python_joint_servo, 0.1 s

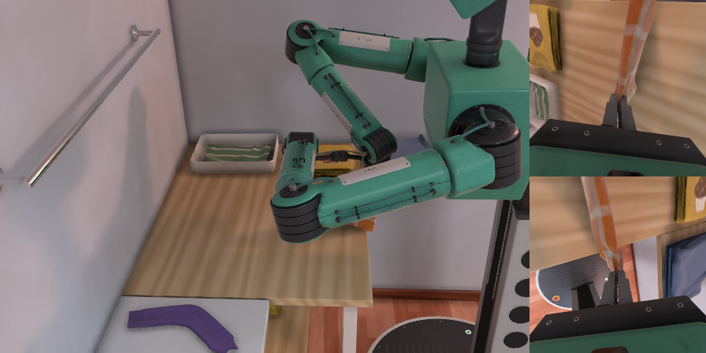R joints 102 4 -121 134 92 -80 125, 275 -93 930, 1 -42 -91, 0 -91 42, 3. L joints 80 19 -97 109 77 -59 -89, 469 -93 930, 1 -42 -91, 0 91 -42, 4. Torso joints 676. Base. Camera 390 1287 1807, 12 -85 -51, -99 -10 -6
right.servo_j([1.776, 0.068, -2.114, 2.347, 1.612, -1.401, 2.189])
right.gripper.move(0.003)
left.servo_j([1.399, 0.331, -1.694, 1.894, 1.336, -1.024, -1.551])
left.gripper.move(0.004)
torso.move(0.676)
base.move(0.000, 0.000, 0.000)

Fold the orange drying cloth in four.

right.servo_j([1.759, 0.005, -2.093, 2.287, 1.651, -1.422, 2.190])
right.gripper.move(0.001)
left.servo_j([1.389, 0.393, -1.695, 1.929, 1.340, -1.000, -1.581])
left.gripper.move(0.001)
